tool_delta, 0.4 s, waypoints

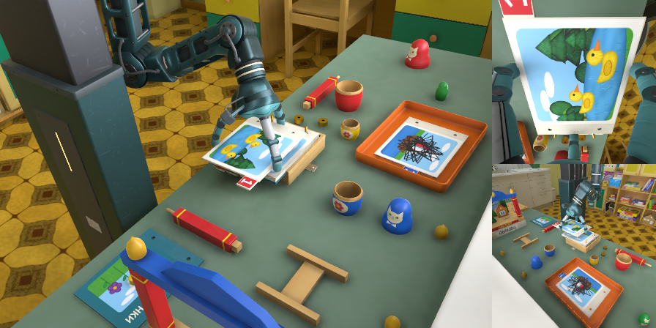R -16 588 797, 0 100 0, -41 0 91, 148, tips 0 -92 147, 82 47 146, -80 46 146. Base. Camera 670, -5 63 78, 100 7 0

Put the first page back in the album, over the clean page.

R467518501t501512504i489488506m506495503 B500500500
